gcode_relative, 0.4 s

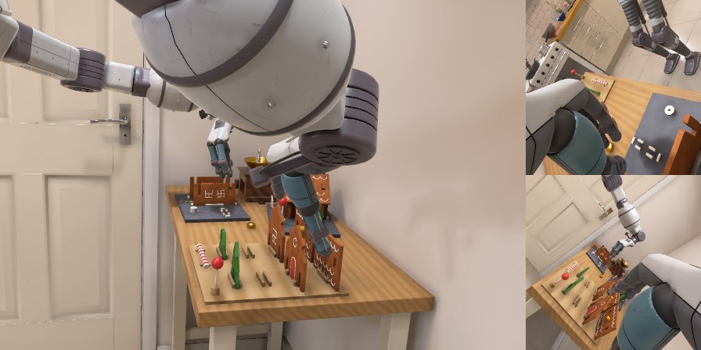R 635 -260 260, 33 34 -88, -12 94 32, 119, tips 21 -14 152, 30 130 154, 6 130 155. L 695 555 141, 26 -14 -96, 50 87 1, 22, tips 21 -37 153, 30 -79 155, 6 -79 154. Base. Camera 371 -930 480, 28 93 -22, 96 -27 6

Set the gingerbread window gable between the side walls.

T2 G91 G1 X17.1 Y-101.5 Z7.5 A3.3 B4.4 C-17.7 S22.0
